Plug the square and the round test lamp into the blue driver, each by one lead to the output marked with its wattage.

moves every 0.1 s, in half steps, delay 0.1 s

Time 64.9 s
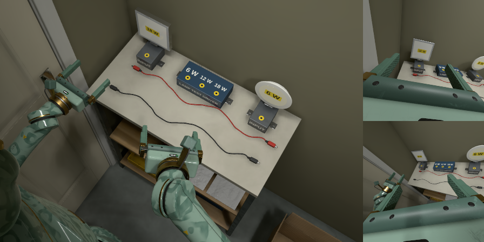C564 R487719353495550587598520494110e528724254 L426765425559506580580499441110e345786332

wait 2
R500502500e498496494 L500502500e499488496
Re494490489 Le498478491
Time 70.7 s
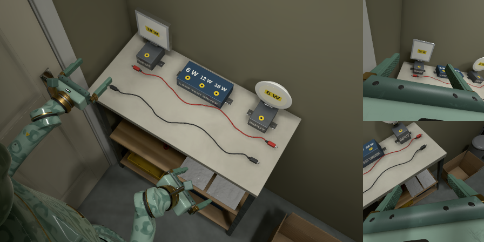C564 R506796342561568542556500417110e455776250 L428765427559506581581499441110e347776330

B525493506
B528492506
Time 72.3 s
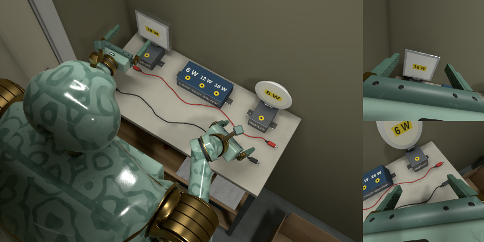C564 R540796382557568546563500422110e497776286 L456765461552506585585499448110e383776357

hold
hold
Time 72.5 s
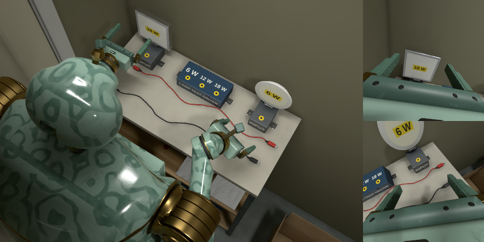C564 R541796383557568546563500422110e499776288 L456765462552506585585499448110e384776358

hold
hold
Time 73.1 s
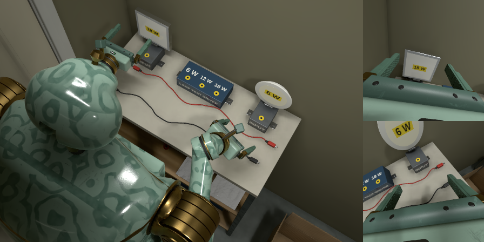C564 R541796382557568546563500422110e498776288 L456766461552507585585499448110e384776358

L516542481475498506500e502500503
L520556471467494508500e502500503
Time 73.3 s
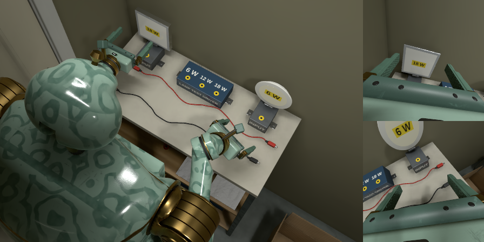C564 R541796382557568546563500422110e498776288 L458769460552514584585496448110e384776358

L516566462461492512500e503500505
L508568453458490516500e503500505
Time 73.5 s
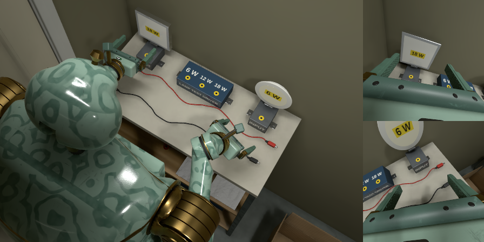C564 R541796382557568546563500422110e498776288 L460778455548531582587492452110e385776358

L501566448459486518500e506502506
L494560445463482520500e506502506
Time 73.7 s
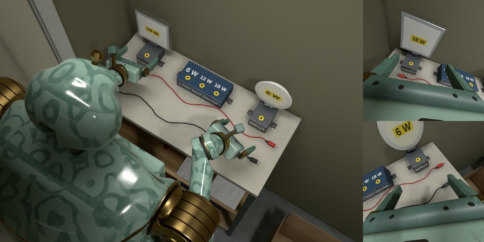C564 R541796382557568546563500422110e499776288 L461784451543543579589491456110e385776358

L486550447469482522500e506500506
L481538453477484519500e505500504
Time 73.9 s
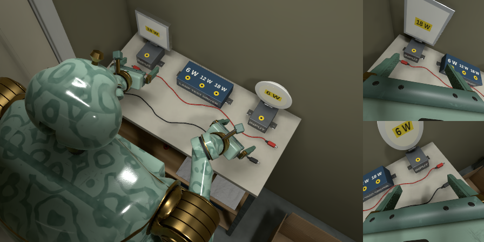C564 R541796382557568546563500422110e499776288 L460790445534556576593492464110e386776359

L481526462483486518500e505500504
L483516473490488513500e505500504
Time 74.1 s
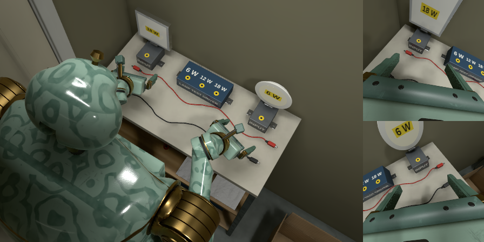C564 R541796382557568546563500422110e498776288 L458794440526564573595496470110e386776359

L489508486494492509500e504500502
hold
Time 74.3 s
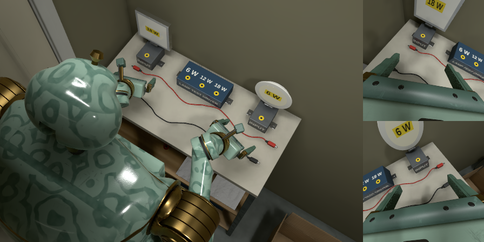C564 R541796382557568546563500422110e499776288 L456795437520567572597500474110e386776359

hold
hold
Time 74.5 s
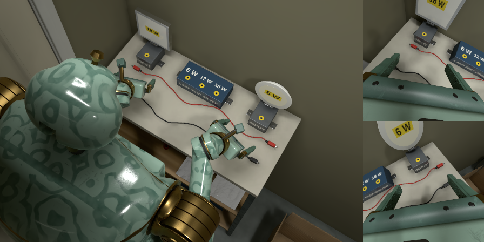C564 R541796382557568546563500422110e499776288 L456796437519568571597500474110e386776360

Le489500516
Le470496547
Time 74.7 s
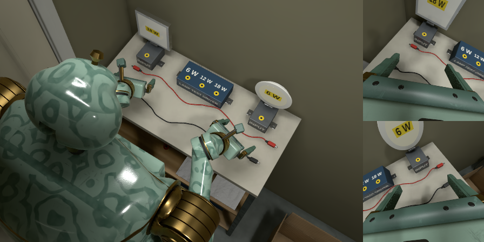C564 R541796382557568546563500422110e499776288 L456796437519568571597500474110e386776360

Le462490568
L500498500e462484575
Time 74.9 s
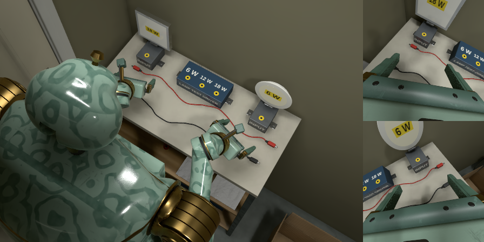C564 R541796382557568546563500422110e498776288 L456796437519568571597500474110e384776364

Le467480576
Le472476573
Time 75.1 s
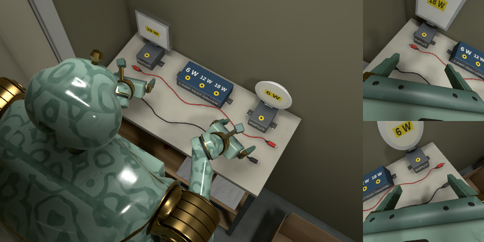C564 R541796383557568546563500422110e498776288 L456795437519568571597500474110e379774373

Re526498496 Le481482549
Re557496493
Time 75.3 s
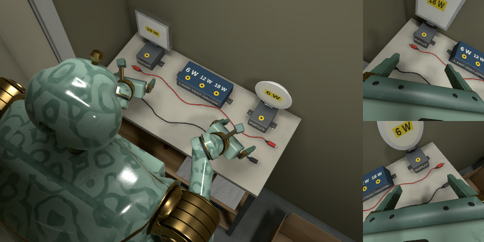C564 R541796382557568546563500422110e499776288 L456795437519568571597500474110e376771381

Re574492494
R500498500e576486498
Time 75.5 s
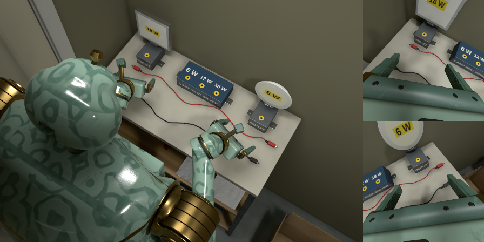C564 R541796382557567546563500422110e504775287 L456796437518568571597500474110e376770383

R497498499500500500460e568484500 L500498500500500500460
R491490494498502501460e533492501 L496490493499498498460
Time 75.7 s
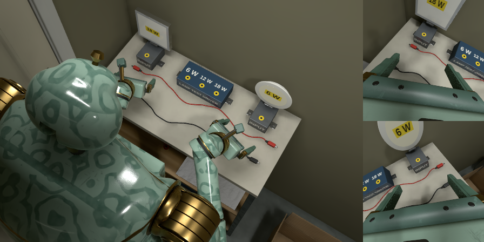C564 R541796382558567546563500422110e513774286 L456795437519568571597500474110e376771383

R490482487499506503460 L493482485499492498460
R493482488500516504460 L494482487497484499460
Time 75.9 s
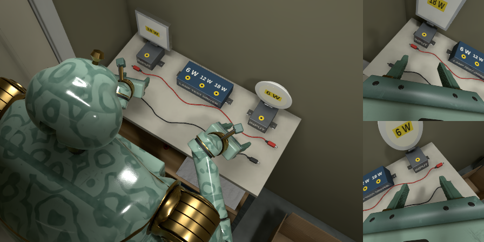C564 R540794382558568545562500421065e517773287 L455794436518568571597500476062e376771382

R500488493499526506464 L497486495497476499468
R508492498499532506500 L499492503494470499500
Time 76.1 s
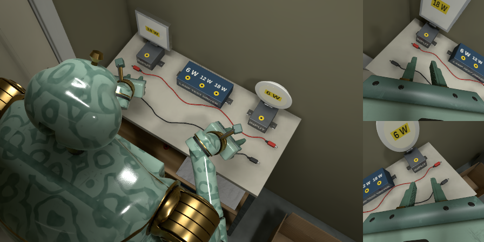C564 R539793380560569541556501417028e514774288 L455792435513569571598499483029e378772379

R512496500499534506500 L501498509494466499500
R515500502499534506500 L502500511494466499500
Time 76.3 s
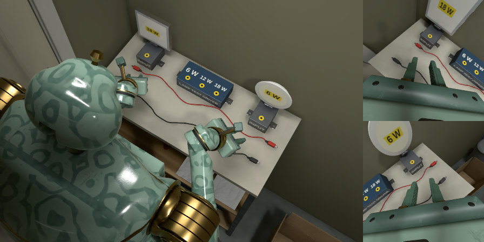C564 R541792380564571531542502409028e505776295 L455792436503571570600498498029e388775374

R518504503499534506500 L500502512494466499500
R517506504499534506500 L502504515494466499500
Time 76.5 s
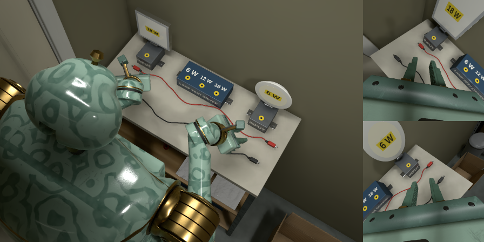C564 R542792380565572525533502406028e503776297 L455792437496572569600497508029e392775373

R519508505499534506500 L504508518494466499500
R520512506500534507500 L503510520494466499500
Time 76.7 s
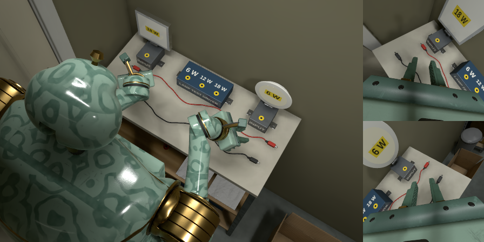C564 R544793381566573516520503402028e499776303 L455793439488574566598497521029e399775371

R523512507500534507500e491490555 L504512521494466499500e555490509
R524516509499534506500e509488553 L505516523494466499500
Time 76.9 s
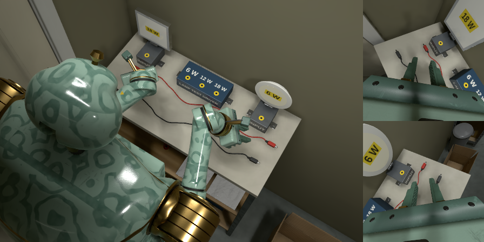C564 R547795382565575507507503400028e496775309 L456794441480575563594497534029e406775370

R528520511499532506500e517486551 L506520525494468499500
R532524513500532507500e520482551 L508524528494468499500e547482527
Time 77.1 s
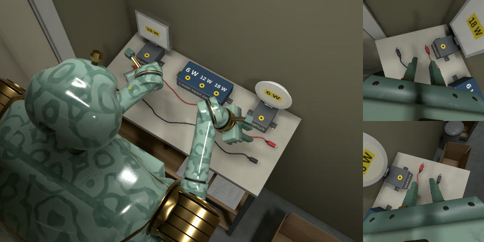C564 R550797383564577498494502400028e497774315 L456796444472577558589498546029e412773372

R532528513500534507500e519480554 L507528531494468499500e541478540
R532530513499530506500 L507530531496472498500e537476538
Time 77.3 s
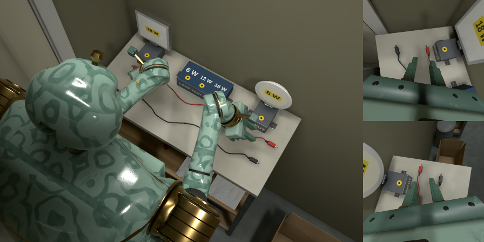C564 R554799384561578490481502402028e499772320 L457799447466578552583499556029e418771375

R530532514499524506500 L509530530496476498500e534476533
R525528510499516503500 L507526524496482498500
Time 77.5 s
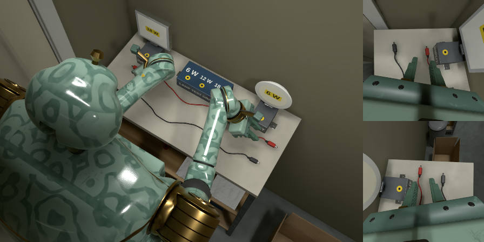C564 R557803386558579482471500404028e501769326 L458803451461579547576499565029e422769379

R517520508501510502500 L505522516499488498500
R509510504 L502512508
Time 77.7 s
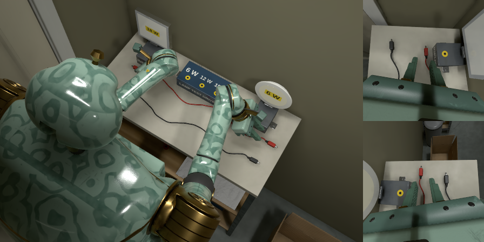C564 R560806387556580479465500406028e504767330 L459806453458580543572500570029e425766383

R502502499500502500500
R499498498
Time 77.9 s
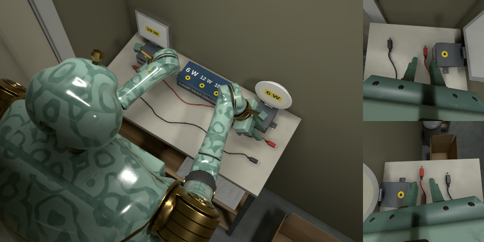C564 R560807387556580478464500407028e505766331 L459807454458580543571499571029e426765384

hold
R503502501500500500495 L498500501500500500491
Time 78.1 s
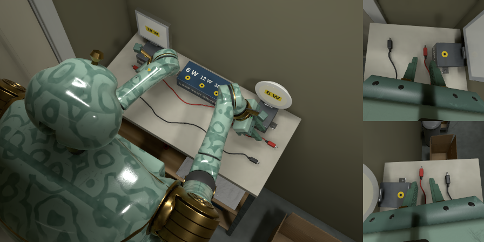C564 R560807387556580478463500407028e505766331 L459806454458580543571499570029e426765384

R514512496500506500500 L491506508500498500500
R526526493500516500500 L482514516502496496500
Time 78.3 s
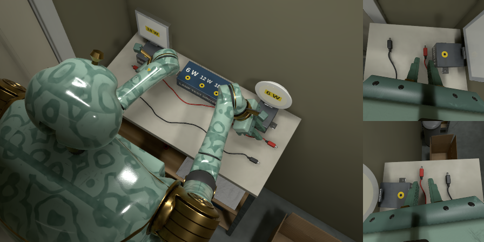C564 R561808387556580478463500407023e505766332 L459807454458580543571499571020e426765384

R536538490500526500500 L475522525507490493500
R538544489500530500500 L471528529511484491500
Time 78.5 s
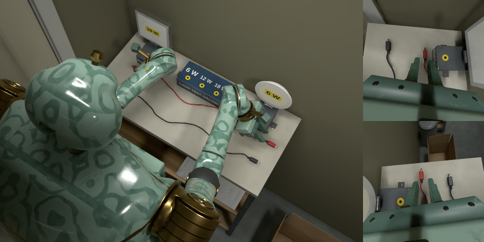C564 R565811386554580473456500410023e507765333 L456809457458580543569497572020e425765385

R530544488501520502500 L475530527513480490500
R524536490 L480528521514478489500
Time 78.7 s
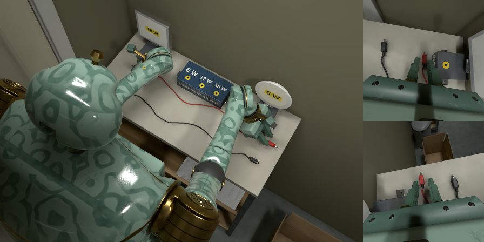C564 R569816385551580467446500416023e511762337 L453812460458580544564491577020e422766387

R516524492 L491524515511484491500
R507516496 L495520510509490495500
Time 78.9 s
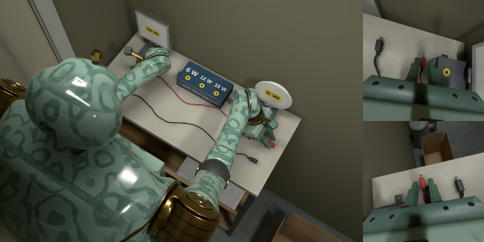C564 R571820384550580467445499416023e514761338 L451815462458579544557485581020e422766388

R503508498 L499516506
R502504499 L501512502
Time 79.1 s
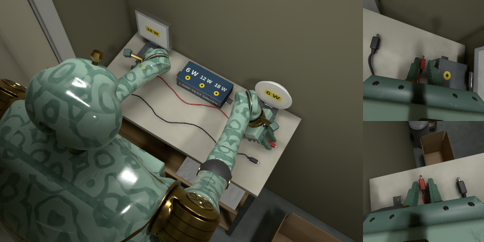C564 R572822383550580467445500416023e515760338 L451818463457578545554482582020e421765389

L500510500
L499510498
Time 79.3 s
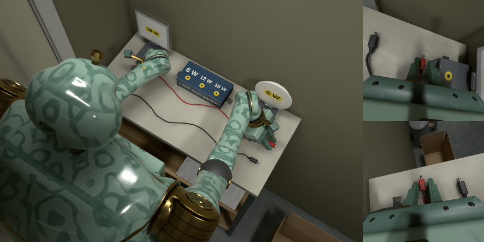C564 R572822383550580467445500416023e515760337 L451819463458578545554482582020e422765390

L499508498
L500508500498500501500
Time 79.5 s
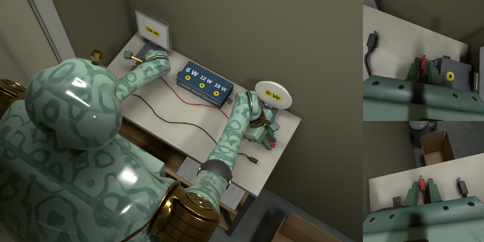C564 R572822383550580467445500416023e515760337 L451820463457578545554482582020e422765390

L499504498493500504500
L500502496488500507500
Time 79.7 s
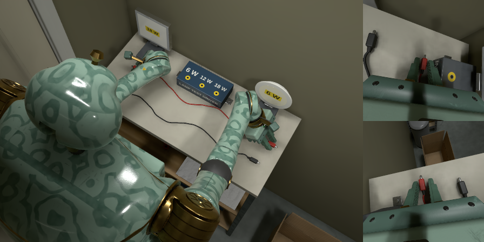C564 R572822383550580467445500416023e515760337 L451821463457579544554484582020e422764391

L500502496483500510500
L499502498481500512500
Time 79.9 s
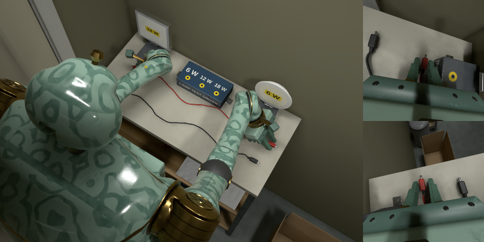C564 R572822383550580467445500416023e515760337 L451821463454579540555490583020e424763392

L500500500486500508500
L500500500
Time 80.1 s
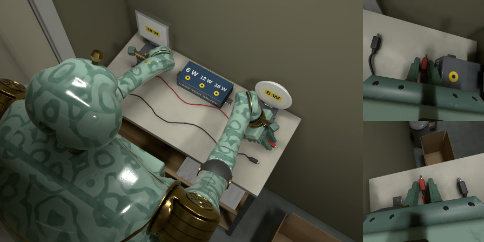C564 R572822383550580467445500416023e515760337 L451822463451580535555498583020e427760394

L501500497498500501500
hold
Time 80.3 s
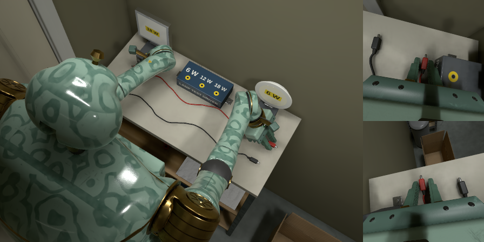C564 R572822383550580467445500416023e515760337 L451822463450580534555499583020e428759396

hold
R500498500500500500476 L498500501500500500480
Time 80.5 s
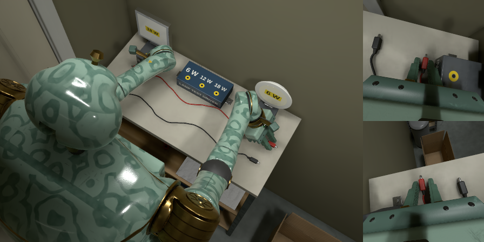C564 R572822383550580467445500416023e515760337 L451822463450580533555500583020e428759396

hold
L500498500
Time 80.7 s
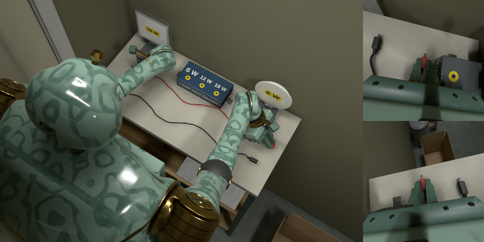C564 R572822383550580467445500416012e515760337 L451822463450580533555500583012e428759396

hold
hold
hold
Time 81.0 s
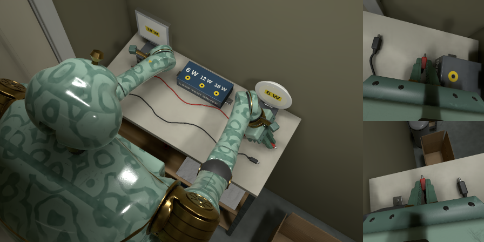C564 R572822383550580467445500416012e515760337 L451822463450580533555500583012e428758396

hold
Re516500492
Re526498489
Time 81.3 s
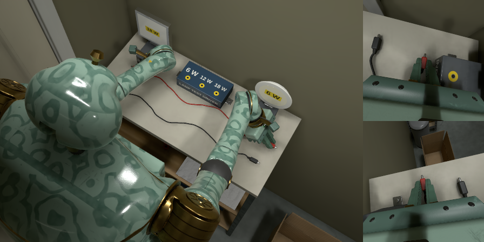C564 R572822383550580467445500416012e515760337 L451822463450580533555500583012e428758396

R500500500500500500500e527496490
R497490499503502501500e517502490 L499488498501498497500
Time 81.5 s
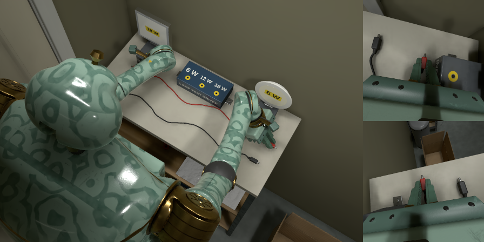C564 R572822384550580467445500416012e518760336 L451822463450580533555500583012e428759396

R495472496504504502500e502510485 L498470497501496494500
R487454498510506505500 L497454495502492487500
